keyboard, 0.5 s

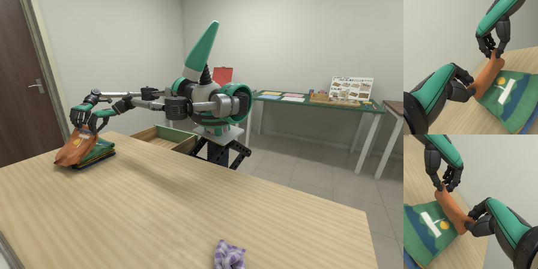R -651 335 944, -13 89 -43, 0 -43 -90, 2, tips 19 41 123, 21 60 126, 4 56 125, -13 51 122, -27 53 110. L -540 338 883, -37 89 -27, 80 45 39, 2, tips 15 -41 123, 22 -59 126, 4 -58 126, -13 -51 121, -28 -53 110. Base. Camera 1286, 0 38 92, 100 1 0

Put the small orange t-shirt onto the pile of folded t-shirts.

R> d12 f27 w21 i1 q1 l1 x2 L> d13 f27 w21 i1 l1 x2
